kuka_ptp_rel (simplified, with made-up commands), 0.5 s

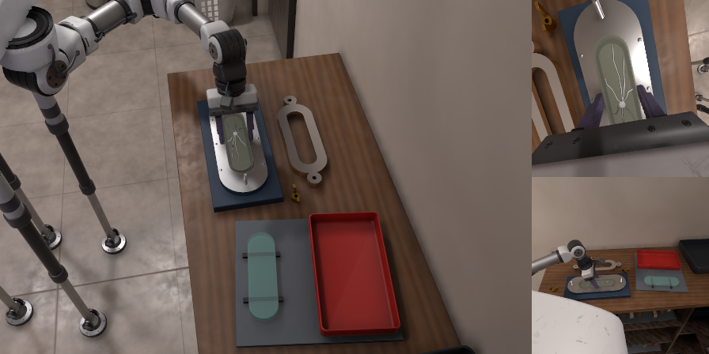R joints -70 85 82 122 84 83 22, 663 7 53, 9 -29 -95, -96 -28 0, 58. Torso joints 614. Camera 813 -803 990, -6 60 -80, 99 10 1

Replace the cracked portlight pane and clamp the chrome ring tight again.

PTP_REL {A1 4.41, A2 4.94, A3 -6.38, A4 -3.84, A5 -6.42, A6 3.13, A7 -1.79}
GRIP(47.6)
